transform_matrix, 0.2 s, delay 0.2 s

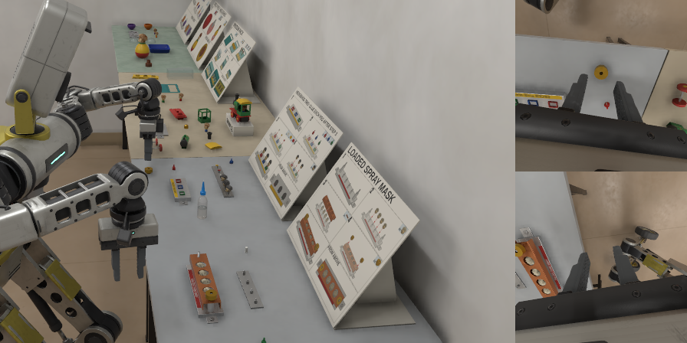R 389 -276 122, 0 0 -100, -88 -48 0, 36. L 196 439 68, 0 0 -100, -26 97 0, 40. Base. Camera 771 -1322 864, -12 90 -41, 98 16 7
right matrix: 0.479 -0.878 -0.002 0.389 -0.878 -0.479 0.000 -0.276 -0.001 0.002 -1.000 0.122; gripper: 0.036
left matrix: -0.967 -0.256 -0.003 0.196 -0.256 0.967 0.000 0.439 0.003 0.000 -1.000 0.068; gripper: 0.040
base: 0.000 0.000 0.000

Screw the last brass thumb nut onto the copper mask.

left matrix: -0.967 -0.256 -0.001 0.196 -0.256 0.967 -0.001 0.439 0.002 0.000 -1.000 0.056
